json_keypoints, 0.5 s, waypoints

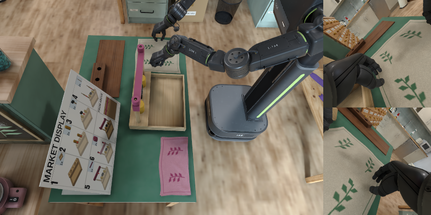R 655 -132 791, -1 0 -100, 100 2 -1, 17, tips 13 24 105, 20 54 106, 5 54 105, -8 34 55, -18 33 50. L 655 62 792, -1 0 -100, -100 1 1, 17, tips 13 -25 104, 20 -54 105, 5 -54 105, -8 -33 55, -18 -32 50. Base. Camera 649 783 1644, -2 -47 -88, -100 -3 4
{"right": {"points": [656.0, -131.9, 910.7, 636.2, -131.9, 790.9, 673.6, -131.1, 790.5], "thumb": [13.0, 23.7, 104.9], "index": [20.2, 53.7, 105.8], "middle": [5.1, 53.7, 105.5], "ring": [-8.4, 33.9, 55.3], "little": [-18.1, 32.7, 50.0]}, "left": {"points": [656.0, 62.1, 911.9, 636.8, 62.7, 792.1, 673.3, 62.3, 791.8], "thumb": [12.8, -24.5, 104.4], "index": [20.2, -53.5, 105.4], "middle": [5.2, -53.8, 105.1], "ring": [-8.2, -33.4, 55.2], "little": [-17.8, -32.5, 50.1]}, "base": [0.0, 0.0, 0.000]}

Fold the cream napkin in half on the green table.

{"right": {"points": [657.1, -131.0, 888.9, 640.7, -131.0, 768.9, 673.3, -130.7, 768.9], "thumb": [13.0, 26.4, 104.9], "index": [20.3, 52.0, 105.8], "middle": [5.1, 52.1, 105.5], "ring": [-8.4, 34.2, 55.4], "little": [-17.6, 32.6, 49.7]}, "left": {"points": [655.9, 62.8, 889.4, 639.8, 62.7, 769.4, 672.6, 62.9, 769.4], "thumb": [12.7, -26.8, 103.9], "index": [19.7, -51.3, 104.9], "middle": [5.3, -51.7, 105.2], "ring": [-8.2, -33.3, 55.1], "little": [-18.1, -33.0, 49.5]}, "base": [0.0, 0.2, 0.000]}
